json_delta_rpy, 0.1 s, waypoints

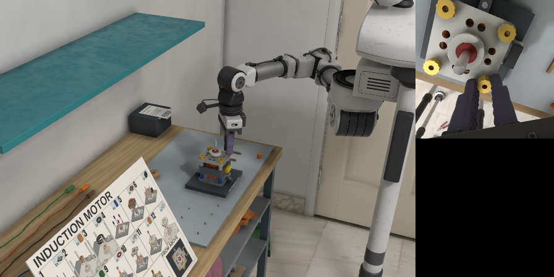R 589 -19 939, 0 0 -100, 55 -84 0, 16. Base. Camera 102 1380 1733, 33 -83 -46, -93 -38 2

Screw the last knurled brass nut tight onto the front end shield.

{"arm": {"position": {"x": 0.1, "y": -0.2, "z": 0.6}, "rotation": {"roll": 0.4, "pitch": 0.3, "yaw": -29.9}, "grip": 0.08}, "base": {"forward": 0.1, "left": 0.0, "turn_left": 0.0}}
